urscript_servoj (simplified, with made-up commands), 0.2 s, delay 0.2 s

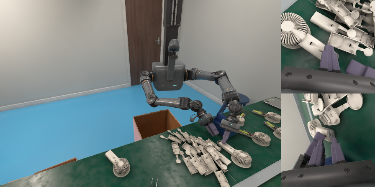R joints 70 -4 -57 63 -29 -51 -17, 732 162 799, 81 34 -48, -44 -19 -88, 20. L joints 110 21 -126 50 -33 34 -80, 793 188 793, 48 -42 -77, -66 -75 -1, 0. Torso joints 85. Base. Camera 1348 -307 1452, -87 1 -48, 2 100 -3
right: servoj([1.2303, -0.0751, -0.9942, 1.0988, -0.5136, -0.8981, -0.3010])
right: rq_move(202)
left: servoj([1.9156, 0.3736, -2.1925, 0.8673, -0.5753, 0.5885, -1.3904])
left: rq_move(255)
set_torso([0.085])
set_base([0.000, 0.000, 0.0000])

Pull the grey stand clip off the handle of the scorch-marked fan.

right: servoj([1.2336, -0.0904, -1.0222, 1.0472, -0.4735, -0.8609, -0.3169])
left: servoj([1.9051, 0.3481, -2.2037, 0.7947, -0.5677, 0.6503, -1.4054])
